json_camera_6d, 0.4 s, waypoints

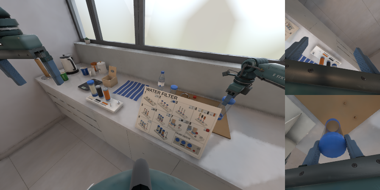R 485 35 541, 0 79 61, 86 -32 41, 56. L -321 -44 296, 0 79 62, -100 1 -1, 110. Base. Camera 601, 0 -79 -62
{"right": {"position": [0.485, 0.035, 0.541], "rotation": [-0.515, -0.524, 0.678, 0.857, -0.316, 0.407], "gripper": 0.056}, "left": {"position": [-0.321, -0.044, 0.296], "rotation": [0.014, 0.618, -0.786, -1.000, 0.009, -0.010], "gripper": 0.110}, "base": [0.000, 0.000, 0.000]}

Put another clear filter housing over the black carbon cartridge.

{"right": {"position": [0.485, -0.039, 0.482], "rotation": [-0.515, -0.523, 0.679, 0.857, -0.316, 0.406], "gripper": 0.046}, "left": {"position": [-0.321, -0.044, 0.296], "rotation": [0.014, 0.618, -0.786, -1.000, 0.009, -0.010], "gripper": 0.110}, "base": [0.000, 0.000, 0.000]}
